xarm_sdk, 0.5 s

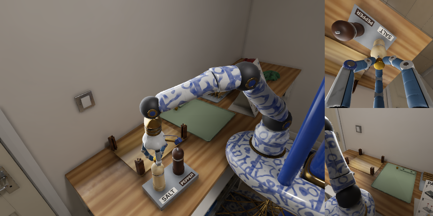R 345 468 223, 1 0 -100, 1 100 0, 20, tips 0 -17 145, 16 9 146, -16 9 146. Base. Camera -47 794 812, 59 -58 -56, -72 -69 -6
arm.set_servo_cartesian([344.6, 468.4, 222.7, -179.9, 0.6, 179.4])
arm.set_gripper_position(117)
arm.move_thumb(0.0, -16.7, 145.4)
arm.move_index(15.8, 9.5, 145.8)
arm.move_middle(-15.6, 9.4, 145.6)
base.move(0.0, 0.0, 0.0)

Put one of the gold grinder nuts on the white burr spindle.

arm.set_servo_cartesian([346.5, 467.0, 215.0, -179.9, 0.6, 179.3])
arm.set_gripper_position(27)
arm.move_thumb(0.0, -4.4, 139.3)
arm.move_index(-2.2, 0.5, 135.8)
arm.move_middle(0.4, 0.4, 137.0)
base.move(0.1, 0.0, 0.0)
